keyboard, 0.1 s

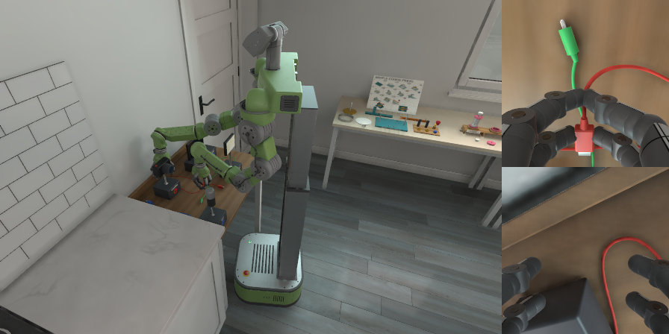R -525 1048 1342, -7 99 -11, 70 13 70, 73, tips 18 -45 147, 18 45 146, -18 45 146, -18 -45 147. L -274 1040 1228, -3 100 7, -94 -5 33, 0, tips 18 3 147, 18 -6 147, -18 -14 146, -18 13 146. Base. Camera 1111, 0 60 80, 100 0 0

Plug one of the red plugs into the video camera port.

L> a5 s2 q6
